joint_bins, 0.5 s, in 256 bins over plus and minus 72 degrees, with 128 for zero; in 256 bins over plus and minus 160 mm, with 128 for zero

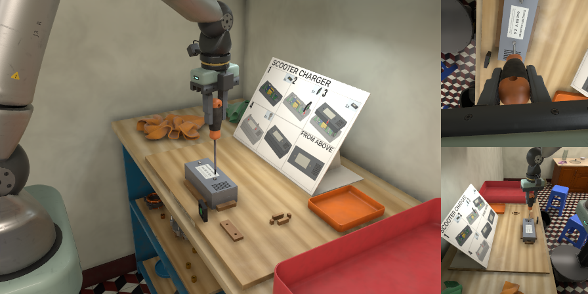R joints -13 19 2 104 -1 57 91, 506 124 1041, 0 0 -100, 97 26 0, 32. Torso joints 534. Camera 119 -633 1391, 42 79 -45, 88 -47 1

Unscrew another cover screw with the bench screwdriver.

128 130 128 130 128 124 128 51 128
